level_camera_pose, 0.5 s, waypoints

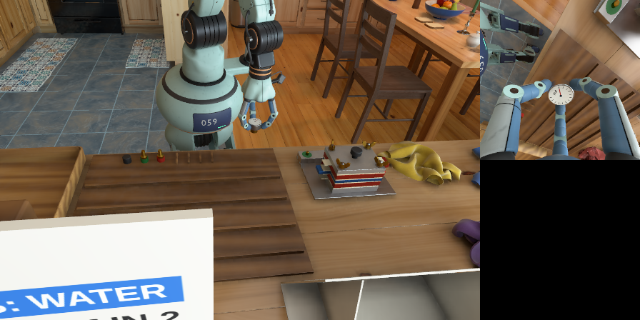R 69 532 830, -1 100 0, 20 0 -98, 35, tips 0 -24 146, 22 13 146, -23 14 146. Base. Camera 681, 3 63 77, 100 -5 0
R517633457499600500520500402035t500500500i500500500m500500500 B500500500

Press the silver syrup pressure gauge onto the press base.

R568628461500600501520500402021t500518492i479488489m521487489
